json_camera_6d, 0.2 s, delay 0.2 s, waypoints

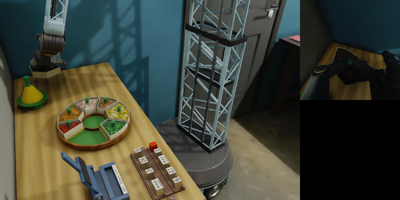R -541 -185 1304, -49 20 85, 77 -35 53, 11, tips 0 -19 175, 30 101 174, 0 15 178, -30 104 173. Camera 1525, 0 -83 -56
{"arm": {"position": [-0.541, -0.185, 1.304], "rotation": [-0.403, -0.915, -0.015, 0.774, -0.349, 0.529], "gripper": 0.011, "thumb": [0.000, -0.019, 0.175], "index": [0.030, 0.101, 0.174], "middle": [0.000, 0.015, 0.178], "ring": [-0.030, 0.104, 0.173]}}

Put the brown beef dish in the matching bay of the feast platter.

{"arm": {"position": [-0.501, -0.195, 1.249], "rotation": [-0.558, -0.811, -0.177, 0.476, -0.488, 0.732], "gripper": 0.000, "thumb": [0.000, 0.000, 0.166], "index": [0.030, 0.096, 0.176], "middle": [0.000, -0.015, 0.162], "ring": [-0.030, 0.100, 0.174]}}
